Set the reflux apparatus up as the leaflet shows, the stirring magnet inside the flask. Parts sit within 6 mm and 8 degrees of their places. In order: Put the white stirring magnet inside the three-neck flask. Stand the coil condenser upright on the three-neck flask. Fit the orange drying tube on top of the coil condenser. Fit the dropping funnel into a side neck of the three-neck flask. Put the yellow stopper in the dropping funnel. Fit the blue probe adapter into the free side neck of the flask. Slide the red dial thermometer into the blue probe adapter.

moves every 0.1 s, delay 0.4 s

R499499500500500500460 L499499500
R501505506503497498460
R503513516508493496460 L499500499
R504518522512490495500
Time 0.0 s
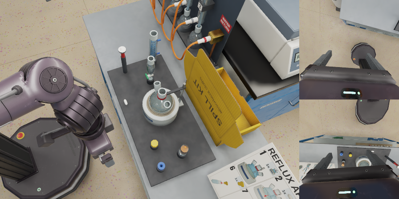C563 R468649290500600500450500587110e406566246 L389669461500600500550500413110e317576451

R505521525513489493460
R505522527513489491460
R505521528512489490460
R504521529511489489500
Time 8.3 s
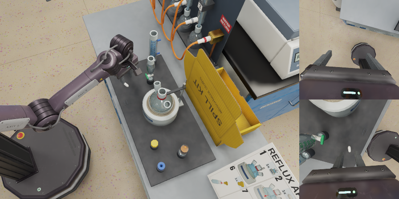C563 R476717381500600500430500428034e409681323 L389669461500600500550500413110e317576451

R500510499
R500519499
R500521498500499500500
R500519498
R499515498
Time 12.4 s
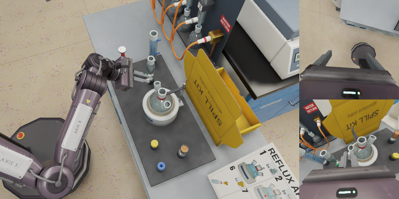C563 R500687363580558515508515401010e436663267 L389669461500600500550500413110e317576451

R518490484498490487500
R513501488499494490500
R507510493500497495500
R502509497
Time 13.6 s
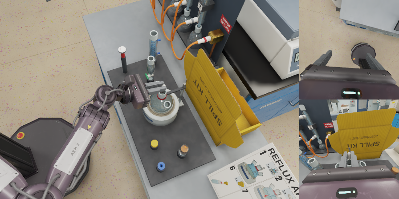C563 R514680352589527536537500407010e439638250 L389669461500600500550500413110e317576451

hold
R499499500
hold
R499503500
R499509499
R499514499
R499513499
R498509500500500500524
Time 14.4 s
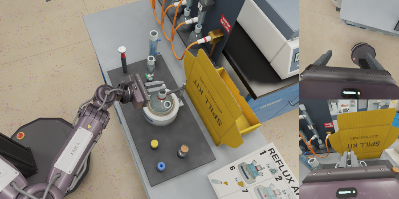C563 R514680352589527536537500407010e439638250 L389669461500600500550500413110e317576451

hold
R499500499
hold
hold
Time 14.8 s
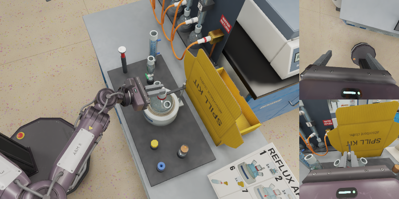C563 R513686352589528536537500407010e439640252 L389669461500600500550500413110e317576451

hold
hold
hold
R497494500
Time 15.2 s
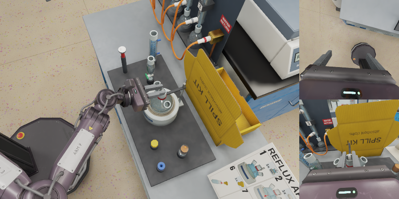C563 R513686352589528536537500407024e439641252 L389669461500600500550500413110e317576451

R493485501499498501500
R488480511498496502522
R484481526497494504500
R482484539496491506500
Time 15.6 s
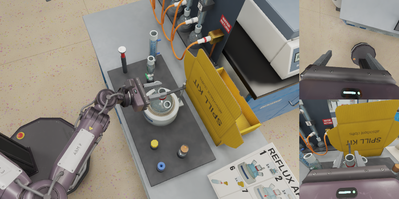C563 R513686352589528536537500407034e439641252 L389669461500600500550500413110e317576451

R482488547495490507500
R483492549494489508500
R484495550494489508500
R485497549494489508500
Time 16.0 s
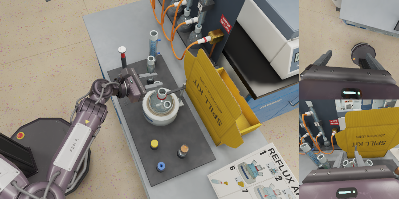C563 R508678360585533541544499410036e440639251 L389669460500600500550500413110e317576451

R485498549495489508500
R488501549495489507500
R492503548495490507500
R497506539496493505500
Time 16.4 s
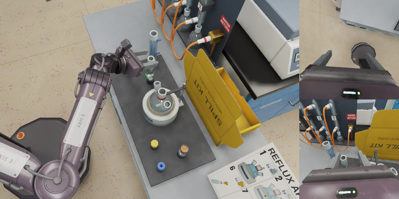C563 R502675383573546551558498419056e446642264 L389669461500600500550500413110e317576451

R503509526498496502500
R505508512
R503502502
hold
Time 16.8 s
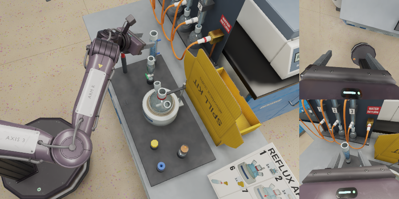C563 R499676405559557557570500429056e450644284 L389669461500600500550500413110e317576451

R500500498
hold
R503503502
R509509508
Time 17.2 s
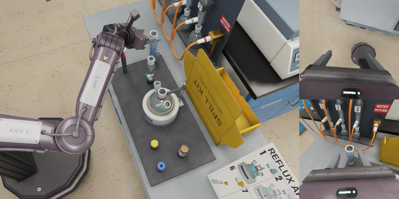C563 R500679410557558558572500430056e451644292 L389669461500600500550500413110e317576451

R513512512
R513513513
R511511511
R506506506
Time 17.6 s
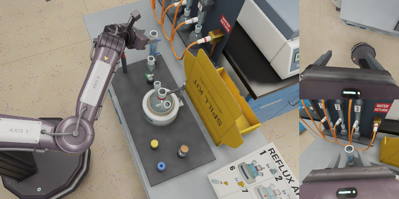C563 R502680411557558558572499430056e451644293 L389669461500600500550500413110e317576451

R502502502
R501500499
hold
hold
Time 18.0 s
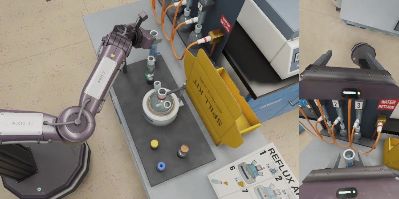C563 R507686417557559558572499430056e450645300 L389669461500600500550500413110e317576451

R499499499500500501460
R499499499500500501460
R499498499500500500460
hold
hold
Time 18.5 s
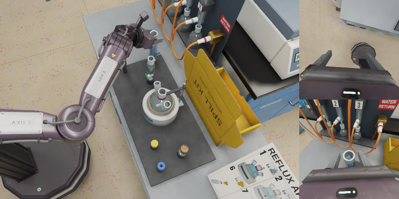C563 R508686417557558558572499430056e450645301 L389669461500600500550500413110e317576451

R500499498500500500460
R500499498500500500490
R500499498500500500490
R499493498501500500490
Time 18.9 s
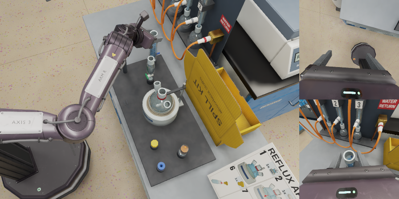C563 R508686417557559558572500430042e450645301 L389669461500600500550500413110e317576451

R499481499
R501470497
R504465492
R509463484
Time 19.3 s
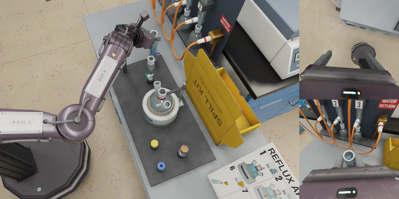C563 R508686417556559558572500430031e450645301 L389669461500600500550500413110e317576451

R514461474
R516462466
R517464461
R514467458
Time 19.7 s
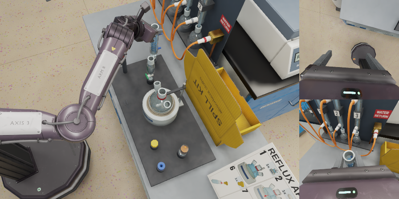C563 R509673415556559558572500430031e451641300 L389669461500600500550500413110e317576451

R511469456
R509471454
R506472453
R502476451
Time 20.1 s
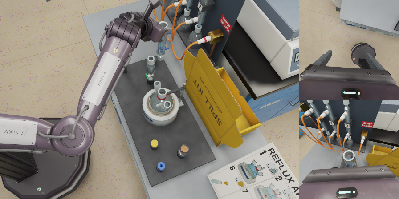C563 R516657400556559558572500430031e453635290 L389669461500600500550500413110e317576451

R499480449
R496485450
R492490452
R491498462
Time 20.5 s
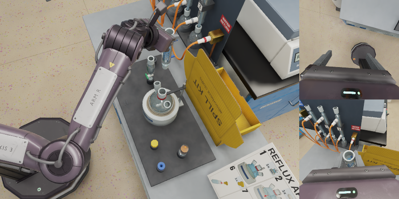C563 R519645380556559558572501430031e452630276 L389669461500600500550500413110e317576451

R494506478
R497508491
R498505497
hold
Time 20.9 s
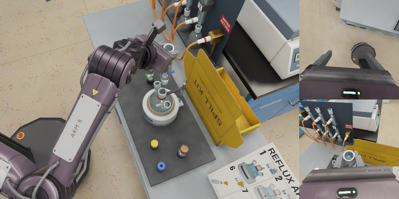C563 R516640358557558558571500430031e446628258 L389669460500600500550500413110e317576451

hold
hold
hold
hold
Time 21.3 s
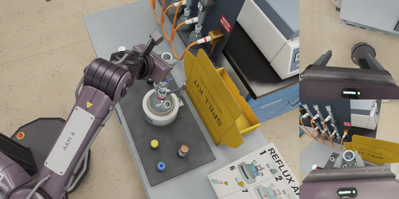C563 R515643354556559558572501430031e443628252 L389669461500600500550500413110e317576451

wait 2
R499501500
R499504500
R499506500
R499508499
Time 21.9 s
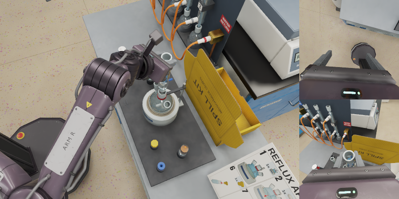C563 R515643354556559558572501430031e443628252 L389669461500600500550500413110e317576451

R499510499
R499511499
R499511500
R498509500
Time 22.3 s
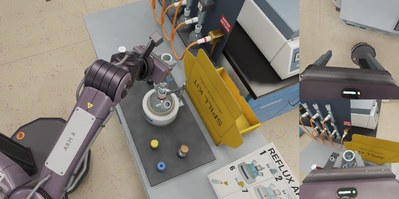C563 R515645354556559558572501430031e443628252 L389669461500600500550500413110e317576451

R498505499
R499502499
R499500500
hold
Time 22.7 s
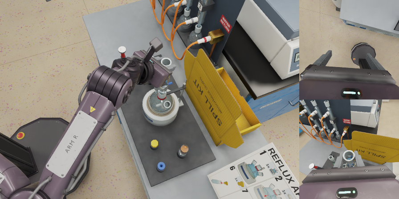C563 R515650354556559558572500430031e442630251 L389669461500600500550500413110e317576451

hold
hold
R499500500500500500525
hold
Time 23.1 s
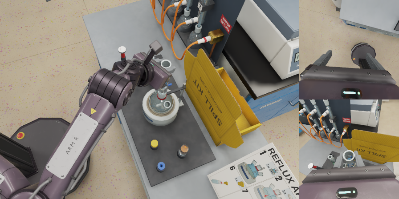C563 R515652354556559558572500430031e441630250 L389669461500600500550500413110e317576451

hold
hold
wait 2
R495495495
R488487487
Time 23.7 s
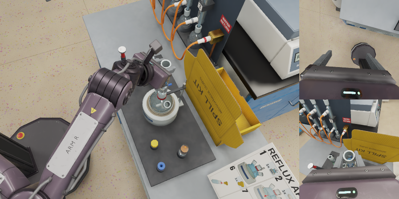C563 R515652354556559558572500430040e441630251 L389669461500600500550500413110e317576451

R484485480
R484490475500501499500
R488504470500502499497
R494519465501503499500
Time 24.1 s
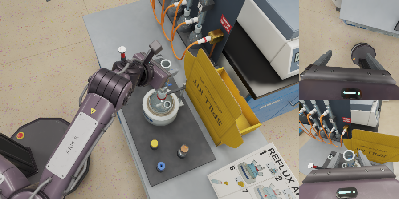C563 R515651354556559558572500430056e441630250 L389669461500600500550500413110e317576451

R499531463502503499500
R503536464502503499500
R505538466501503498500
R507538468501504498500
